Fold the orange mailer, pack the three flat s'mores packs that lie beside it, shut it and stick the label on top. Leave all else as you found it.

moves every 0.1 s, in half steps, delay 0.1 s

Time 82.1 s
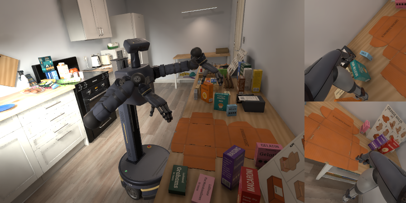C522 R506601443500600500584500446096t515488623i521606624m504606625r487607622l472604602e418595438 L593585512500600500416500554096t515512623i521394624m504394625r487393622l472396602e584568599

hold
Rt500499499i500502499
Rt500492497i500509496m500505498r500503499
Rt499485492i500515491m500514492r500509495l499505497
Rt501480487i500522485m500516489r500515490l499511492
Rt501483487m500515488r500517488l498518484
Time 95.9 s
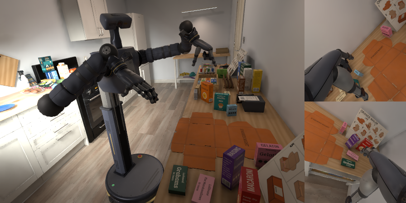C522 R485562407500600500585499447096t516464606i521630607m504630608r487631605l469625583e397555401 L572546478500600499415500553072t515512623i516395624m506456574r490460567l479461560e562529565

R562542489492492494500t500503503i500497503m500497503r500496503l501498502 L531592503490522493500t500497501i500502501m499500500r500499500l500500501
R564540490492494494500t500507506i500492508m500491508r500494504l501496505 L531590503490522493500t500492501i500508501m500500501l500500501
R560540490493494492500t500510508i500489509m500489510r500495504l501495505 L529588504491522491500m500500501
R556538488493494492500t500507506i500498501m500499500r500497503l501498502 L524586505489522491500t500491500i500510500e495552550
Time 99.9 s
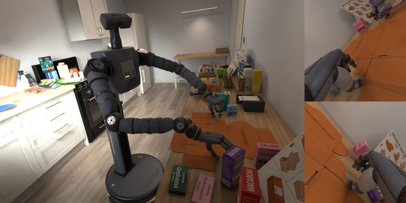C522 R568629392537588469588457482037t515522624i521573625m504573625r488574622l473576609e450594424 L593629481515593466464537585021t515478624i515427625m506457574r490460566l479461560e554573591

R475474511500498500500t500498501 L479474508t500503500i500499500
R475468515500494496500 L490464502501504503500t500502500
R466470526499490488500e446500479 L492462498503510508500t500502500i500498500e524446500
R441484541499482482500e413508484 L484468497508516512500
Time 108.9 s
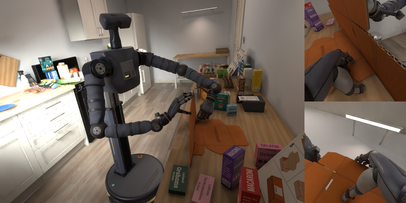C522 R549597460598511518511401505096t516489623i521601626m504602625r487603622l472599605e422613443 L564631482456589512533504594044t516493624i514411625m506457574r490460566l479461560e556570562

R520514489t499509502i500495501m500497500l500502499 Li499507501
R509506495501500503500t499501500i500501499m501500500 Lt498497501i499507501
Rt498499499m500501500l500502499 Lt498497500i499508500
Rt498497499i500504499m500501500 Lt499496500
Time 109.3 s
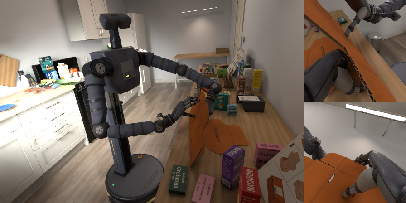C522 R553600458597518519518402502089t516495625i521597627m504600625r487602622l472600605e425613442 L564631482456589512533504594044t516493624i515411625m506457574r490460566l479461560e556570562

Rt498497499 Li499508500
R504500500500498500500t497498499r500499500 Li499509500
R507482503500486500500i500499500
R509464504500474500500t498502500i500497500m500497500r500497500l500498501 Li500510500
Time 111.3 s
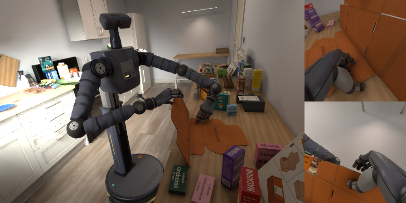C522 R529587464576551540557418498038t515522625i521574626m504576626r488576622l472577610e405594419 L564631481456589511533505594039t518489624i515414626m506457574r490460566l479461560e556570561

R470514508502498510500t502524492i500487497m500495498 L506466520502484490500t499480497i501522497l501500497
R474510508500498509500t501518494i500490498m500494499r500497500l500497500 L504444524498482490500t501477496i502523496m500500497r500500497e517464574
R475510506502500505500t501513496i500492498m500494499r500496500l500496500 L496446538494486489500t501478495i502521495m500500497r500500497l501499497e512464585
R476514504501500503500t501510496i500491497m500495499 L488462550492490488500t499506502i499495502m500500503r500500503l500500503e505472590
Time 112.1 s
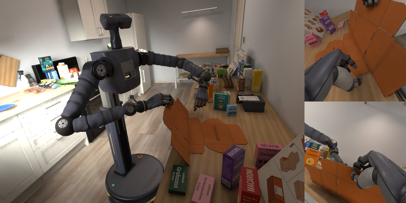C522 R516594466571557541564424496003t517546618i521560623m504568623r488566622l472568610e392591421 L563618496470595499518507598015t515475624i516431625m506457573r490460565l479461559e558560593

R474524504499500497500t501512495i499486495m500497500r500497500l500497500 L491488529i499501500
Rt501514494i499486495m500497500 L498498510498500499500
Ri500485495r500497500l500497500 L503502499
R503502499t502514493i500484495m500498500
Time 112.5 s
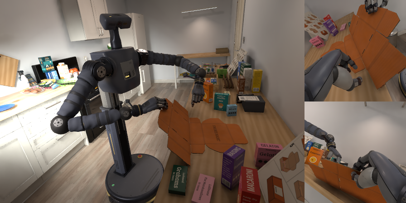C522 R510599467572556541563422497001t517546620i520559624m504564623r488563622l472565610e385590424 L561615503475597494516510598013t515473624i515433625m506457574r490460566l479461559e556558602

Rt502515493r500498500l500498500
Ri499483494m500498500r500498500l500498500
Rt502517492
Ri499482493m500498500r500498500l500498500
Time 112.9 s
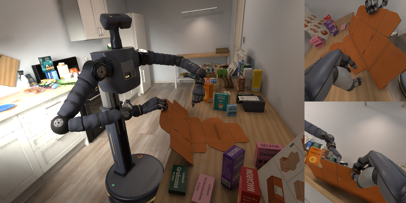C522 R511599467572556541563422497000t517546620i521559625m504562623r488560622l472562610e386590424 L561615502474596494516510598013t515473624i515433626m506457574r490460566l479461559e556558602

R500500500
hold
hold
Rt502518491i499481492m500499499r500499500l501499500 L501502503
hold
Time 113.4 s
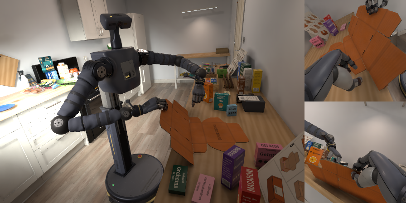C522 R511599467572556541563422497000t517546621i521559625m504560623r488558622l472560610e385590424 L561615502474596494516510598013t515473624i515433626m506457574r490460566l479461559e556558602

L502500501
hold
hold
R483524523498506490500
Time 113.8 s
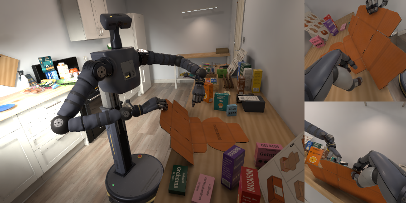C522 R511599467572556541563422497000t516546621i520559625m504560622r488558622l473559610e385590424 L562615502474596494516510598013t515473624i515433626m506457574r490460566l479461559e556559602

R464546545494514480500
R455556554491518476500t502519491i500480492m500499501r500495498
R456558552492516474500
R461562546492514474500
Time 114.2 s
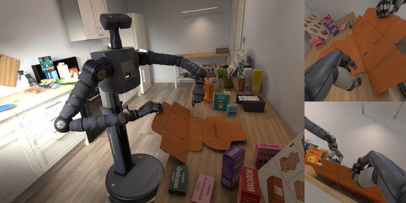C522 R504608476583546531550414494000t517546621i522558625m504560623r487557622l473559610e376599443 L562615503474596494516510598013t515473624i515433626m506457574r490460566l479461559e556559602

R468568536492510474500t502522489i497480492m500498499r501497499l500499500
R475574526491506472500
R479578517489504471500
R484580510487500470500
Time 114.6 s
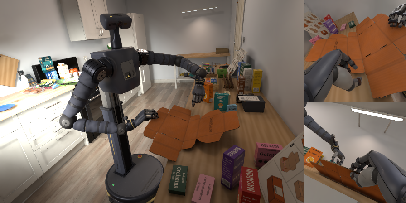C522 R497622482593529522531405497000t518544622i527557626m504558623r488556622l473558609e372604461 L562615502474596494516510598013t515473624i515433626m506457574r490460566l479461559e556559602

R491580505487498470500
R497578501487498470500t501524487i493481491m500500501r500498499
R503574499487500470500
R508568497489500471500
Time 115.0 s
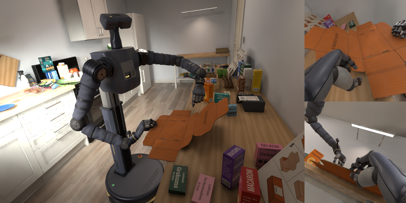C522 R496639483598509520508400506000t518544622i524557626m504559623r488557622l473558609e383612466 L562615502474596494516510598013t515473624i515433626m506457574r490460566l479461559e556559602

R510560498489498475500
R506536496493500486500
R503512497497500497500
Rt503525486m500499499
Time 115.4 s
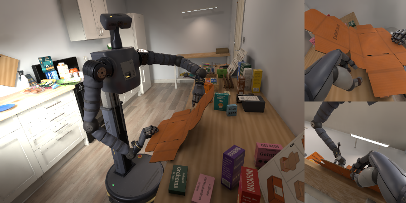C522 R497648483598494520492401512000t517544622i523557625m504559624r488558622l473558609e400618468 L562615502474596494516510598013t515473624i515433626m506457574r490460566l479461559e556558602

hold
L502502501502498501500i500501500
L513506501510494511500t500499501
L525512503518490519500
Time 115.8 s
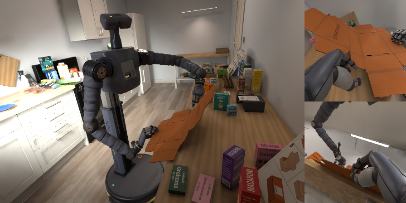C522 R497648483598495520492401512000t517544622i523557625m504559623r488558622l473558609e400618468 L562615503473596495515509598013t515473624i515434626m506457574r490460566l479461559e556558602

Rt504525486i497480491r500498500 L530518496519484526500t500496500i501505499
L528520487515484529500t500498500i500502500
Rm500500501 L518522464506488531500t500495499i501505499
R500500500 L507522442497494531500t499500500i500499500
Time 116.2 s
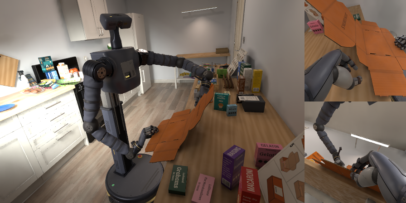C522 R497648483598495520492401512000t517544622i523557625m504559623r487558622l473558609e400618468 L567619501454589502504499600009t515471625i515436625m506457574r490460566l479461559e558560594

Ri497479490r501496499 L491518423486506526500t500495499i500504499m500500499e501534412
L479512416477516520500t500499500i500500501m500499500e492536406
L469504415475518517500t500496499i500504499
R503498499t506526486i502481492m500499499 L464502424477516516500t500501500i500499500m500500501
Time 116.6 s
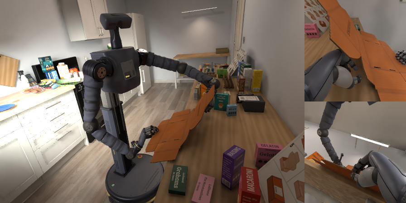C522 R497648483598495520492401512000t515545622i518557625m504560624r488558623l473558609e400618468 L565621487440580497508510599005t515467624i516439625m506457574r490460566l479461559e557568576

R507484499503502508500 L479498449484510510500
R513470500505504513500m500498498r500497499 L496498474493504506500
R516464499506504516500i496479490 L509496491496500498500
R520462496506504516500 L512496497497498492500
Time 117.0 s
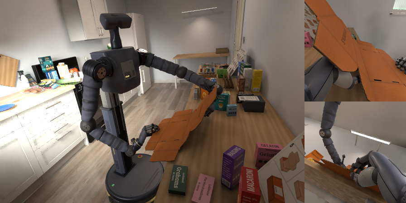C522 R499644483598501519499400510000t518544622i525557625m504559623r488558623l473558609e396617468 L561621475432573493514523596006t515468624i516438625m506456575r490460566l479461559e554573562

R520468494505502513500t503526485i495478489m500500501 L513494500493498481500
R521474492506502511500 L511494501491498472500t500500501
R521478492505502509500 L506494501491498467500
R519482491503500508500t504526485i500480491 L503496503490500465500e510484544
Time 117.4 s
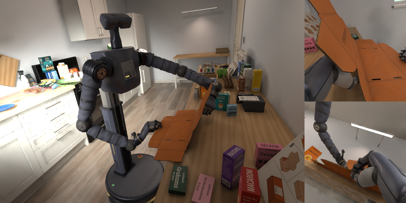C522 R504638481598509517509400505000t516545622i520557625m504559624r487558623l473558609e391615467 L564620474445583488517525595006t515468624i516438625m506456575r490460566l479461559e555572566

R519484491503500508500 L501496503491500463500
R519488491503500508500 L497498501493500464500
R519492493502500505500i504482492m500498498r500499500 L490498502496500465500
R516492494501500503500 L483498503502502468500
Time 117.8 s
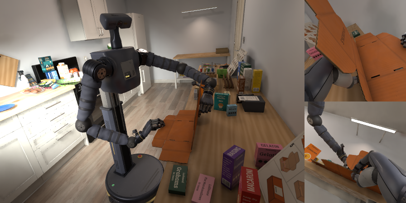C522 R508635479597514518514401503000t514545622i516557625m504559624r487558623l473558609e390614466 L565620474469593483524525594005t514468625i516438625m506456575r490460566l479461559e557569574

R510494498501502503500i502480491m500499499 L469498506514504474500
Ri499478490 L456502509526504481500t502500500e515454491
L456508509527504488500t503500500i499500501e512458483
L461514508523502493500t504499499
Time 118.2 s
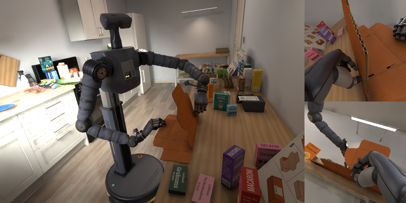C522 R509634479597516518515401503000t516546622i519558625m504559623r487558623l473558609e390615465 L559620476486599495530509595006t513469625i516438625m506456575r490460566l479461559e559562577

Rt505526485i502479491m500500501r500499500 L473514505514502498500
L488508503t504500499
L495504502t503500500
L495504502502500501500
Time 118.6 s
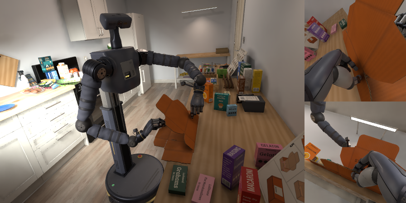C522 R509634479597516518515401503000t515546621i517558625m504560624r487558623l473558609e391614465 L555622477489599503531501595006t515468624i515438626m506457575r490460566l479461559e560558575

Rm500500499r500501500
hold
Li500499500
Rt506523488i503482493m500497499r501494497
hold
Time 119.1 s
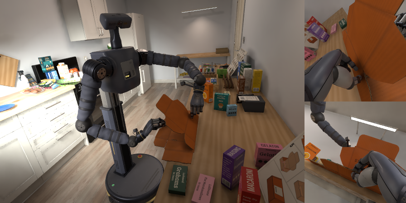C522 R509634479597516518515401503000t515546621i517558625m504560623r487559623l473558609e390614465 L555622477489599503531501595006t515468624i515439626m506457575r490460566l479461559e561558575

Rt506525486i502479491m500500501r500496498 Li500499500
Lt503499501
Rr500498500
Rm500498498r500499500
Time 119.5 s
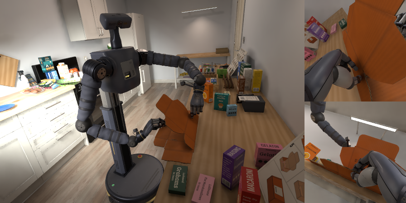C522 R509634479597516518515401503000t516546622i518558625m504560624r487557622l473558609e391614465 L555622477489599503531501595006t515468624i515438625m506457575r490460566l479461559e561558575

R503500499500500500500m500500499r501498500
hold
hold
Rt505525486m500497499r500499500
hold
Rt505526485m500500501
Lt504499499
Rm500501501r499500500
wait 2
Rt505525486m501497498r500502501 Lt503499500
hold
Rm500502501r501496498
hold
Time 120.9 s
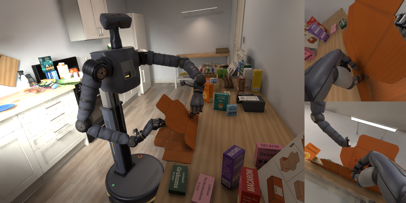C522 R509634479597515518515401503000t515546621i517558625m504560624r486559624l473558609e391614465 L555622477489599503531501595006t515468624i515438625m506457575r490460566l479461559e561558575

hold
Rm500496497r501500500
L500504500501500503500
L517498497492498507500
Rt505525485i502478490m500502501r500497499 L535490492481496513500
L545490492475494517500
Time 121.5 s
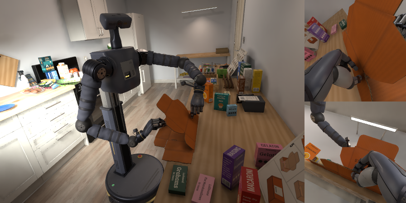C522 R509634479597515518515401503000t515546621i517558625m504559623r488559623l473558609e391614465 L556621477487599501531503595006t516468624i515438626m506457575r490460566l479461559e560559575

L545498492476494520500
Rt503525486i496480491m500497498r499500500 L541506492483496527500t500499500
L536508494493496534500
L534510502501496536500t499500500
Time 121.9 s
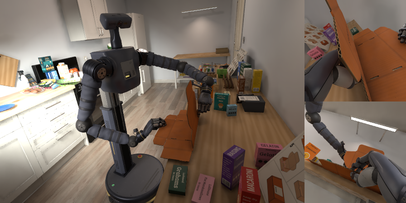C522 R509634479597515518515401503000t518546621i523558625m504560624r487558623l473558609e391615465 L565620475472595484525523594005t517467624i515438626m506457575r490460566l479461559e558567576

Rt505525485i502477490m500502502r501499500 L533512511506498536500t499501501
L528510515506500529500t498502500
L521508516506500520500
Rt505524486i501478490m500496498r499500500 L513504510504500511500
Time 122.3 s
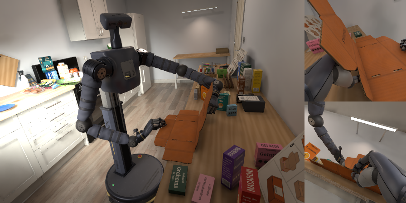C522 R509634479597515518515401503000t515546621i519558626m504561624r487559623l473558609e391615465 L571622476450585485517526595005t516468625i515438626m506457575r490460566l479461559e556571566

hold
R500500500t504525486i500477490m500499500r500499500
Rm500501501
L503500503503498499500t500501500i500499500
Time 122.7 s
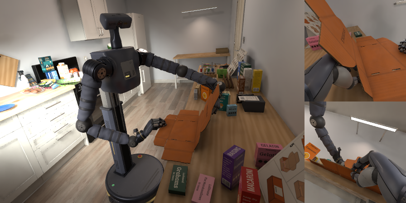C522 R509634479597515518515401502000t517546621i521558626m504560624r486559624l473558609e391615465 L572623478445583487516526595006t515468624i515438626m506457575r490460566l479461559e555572563

Rr500501500 L514500513510496493500
L524502524517492486500t500503500i500497500e514474526
L530502536525488485500e516466538
Rt504523487i501478490m500502501r501493497 L532500545529484485500t500504500i499496500e516466542
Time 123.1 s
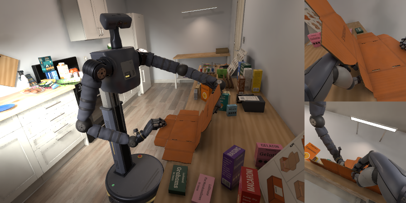C522 R509634479597515518515401502000t516547621i518559626m504561625r487560624l473558610e391615465 L574623480448585490515520597007t515469624i516437625m506457575r490460566l479461559e557569566

L527498547528480487500e516462547
Rm500496497r500498499 L520494549528476491500t500504500i499496500
L509490553528474493500t500504500i500496500
Rt502525485i492481491r500499500 L499486555528476493500i500496500
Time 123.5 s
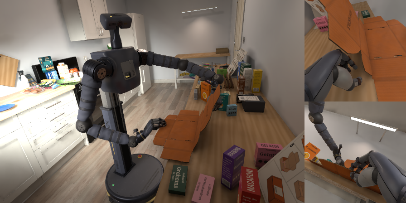C522 R509634479597515518515401502000t518545622i528557625m504562625r487558623l473558610e391615465 L581623491458591503500496600014t515474624i515433625m507457575r490460566l479461559e560561576

Rt502526485i491480491m500502502r501497499 L480480557524482491500t500506500i500494500
L461476552517488488500t500503500i500496500
L442480531506498483500t500508500i500492500
Rm501497498r500498500 L430486503497506479500t500503500i500497500
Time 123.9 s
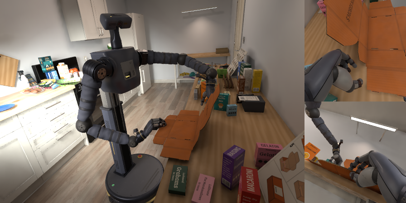C522 R509634479597515517515401502000t519544622i530556625m504561624r487558623l473558610e391615465 L577619503464592513485480597022t515479624i515427626m507457575r490460566l479461559e560552590

L427494477488512477500t500510500i500491500e497484521
Rt502526485i490479490 L429500459483514479500t500503500i500498500
Rt502527484i490478489m500501501 L434506441484518482500t500510500i500490500
L442510429486522483500t500503500i500498500
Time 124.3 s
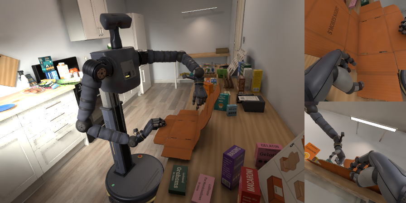C522 R509634479597515517515401502000t519545622i527557625m505559623r487559623l473558610e391615465 L563618500481598508489489599034t514487624i515420626m506457575r490460566l479461559e559549596

Ri498477489r501500500 L451514420489524486500t500510500i500490500
L457516416492524490500t500503500i500497500e509512423
L459514413492524490500t501511500i500489500
L461514416492524488500t501504500i500496500
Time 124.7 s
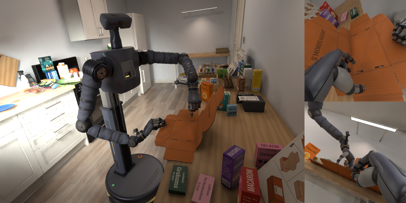C522 R509634479597515518515401503000t515546621i518558625m505560624r488559624l473558610e391615465 L553621483492600502506498600045t514494624i515412626m506457575r490460566l479461559e561552583

Ri502478490r500498499 L466512430493520490500t500510500i500491500
L475508444494514493500
Rt506525486m500497498r499499500 L486504469497508497500t500505500
L495502491
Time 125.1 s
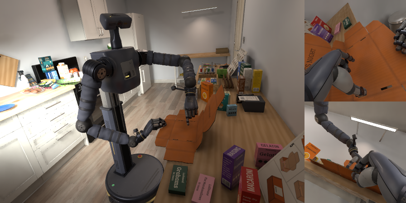C522 R509634479597515518515401503000t514546621i516558625m504560624r488559623l473558610e391615465 L546623468499600499519501598057t515502624i515403626m506457575r490460566l479461559e561556568

hold
Rr500501500
L500500500
Lt500501500i501499500m500500504r500500501
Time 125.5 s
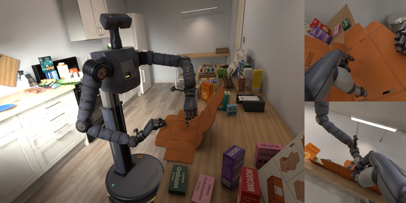C522 R509634479597515518515401503000t514546621i516558625m504560623r487560624l473558610e391615465 L545623466500600498522502598061t515505624i515401626m506457575r490460566l479461559e561556566

Rt506522489i504481493r501494497 Lt500503500i503496499m499497520r500502511l501502505
Lt500505499i505494499m498476542r498488541l501499526
Rt507525485i503478490m500501501r500496499 Lt500505499i505494499m498445545r497454554l497476546
Lt500504499m499447529r496436542l491442539
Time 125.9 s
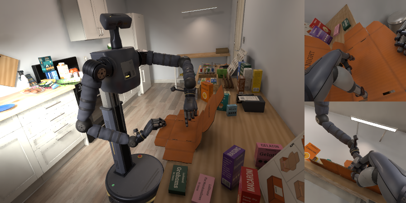C522 R509634479597515518515401503000t516545622i521558626m504559623r487558622l473558610e391615465 L545623466500600498521502598072t515509624i519397625m505446607r489459594l480463576e561556566

Lm500464508r499445515l491440518
Rt506525486i503479491m500497498r500501500 Lm500482500l497462499
Lr501490498l501485495
Rt506526485i502478490m500501500r501500500 L500502500t500497501i500501500m500498500r500499499l501495497
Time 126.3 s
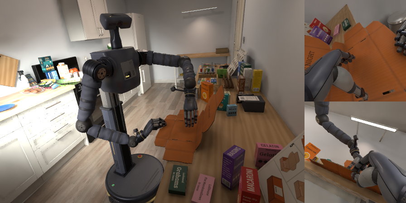C522 R509634479597515518515401503000t516545621i522558626m504559623r487559623l473558610e391615465 L545623466500600498521502598096t515512623i521396625m504396626r487396622l471402606e561556566

Rt504526485m500502502r501497499 L500518500500498500500t500495502i500502501m500503500r500501500l500497498
L498536499500496500500i500503500r500504500l500501501
Rt505524486i501479490m500497498 L498546499500496500500i500499500m500499500r500504500l500501501e494518493
Rt504519491i503482493m500497498r500498500 L498546499500496500500t500492501i500501500m500501500r500504500l500502501
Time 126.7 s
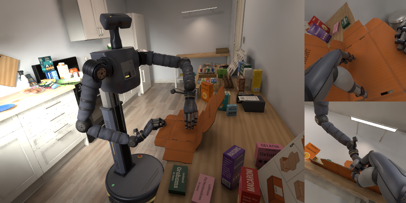C522 R509634479597515518515401502000t515546621i517558625m504561625r487559623l473558610e391615465 L545627466500600498520502598095t515508624i521399626m504397626r487396622l472398603e560558566

R500498500500496500500t501507497i500494498m500499499r500499500 L500534500t500498500i500502500m500503500l500499500
R499496502500490500500t499499500i497501500m500503501r500502500l500501500 L499528502t500493502i500504501m499500501l500501500
R500492500499486502500t499498500i497503500m500504502r500504500l500503500 L501528503502498501500t501485503i500506501m499503501
R501488498499486502500t500501499i499501500m500502501r500502500l500501500 L502528505t501480503i500508501m499503501l500501501
